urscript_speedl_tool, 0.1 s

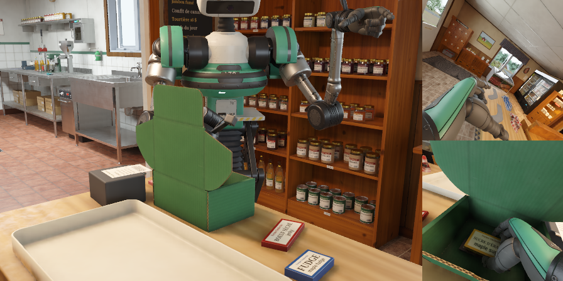R -23 372 980, 26 92 -31, -77 0 -64, 31, tips 15 15 124, 15 77 126, 6 45 62, -10 43 56, -22 42 50. L 395 -59 1099, -43 23 -87, -88 12 46, 72, tips 15 12 123, 16 -105 124, 6 -44 74, -10 -40 66, -21 -39 60. Base. Camera 403, 0 22 97, 100 0 0

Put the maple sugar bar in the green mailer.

speedl(in_tool([0.000, 0.000, 0.000, 0.00, 0.00, 0.00]), a=5) # right
rq_move(162) # right
set_thumb([-0.002, -0.025, 0.002]) # right
set_index([-0.002, 0.015, 0.001]) # right
set_middle([0.000, 0.000, 0.000]) # right
set_ring([0.000, 0.000, 0.000]) # right
set_little([0.000, 0.000, 0.000]) # right
speedl(in_tool([0.000, 0.000, 0.000, 0.00, 0.00, 0.00]), a=5) # left
rq_move(65) # left
set_thumb([0.000, 0.000, 0.000]) # left
set_index([0.000, 0.000, 0.000]) # left
set_middle([0.000, 0.000, 0.000]) # left
set_ring([0.000, 0.000, 0.000]) # left
set_little([0.000, 0.000, 0.000]) # left
set_base([0.000, 0.000, 0.00])
